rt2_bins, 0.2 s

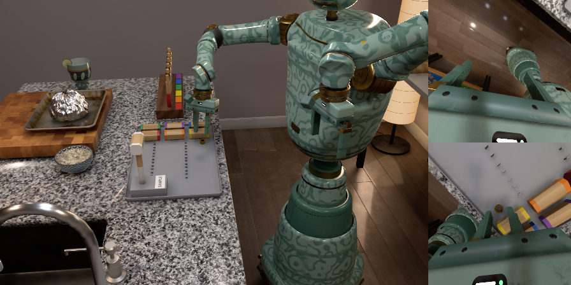R 461 -135 59, 13 15 -98, 74 -67 0, 32. L 297 402 273, 0 0 -100, 0 -100 0, 110. Base. Camera 869 1189 837, -28 -81 -52, -94 34 -2

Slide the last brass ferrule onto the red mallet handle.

0 128 130 127 129 129 128 181 128 128 128 128 128 128 0 128 128 128
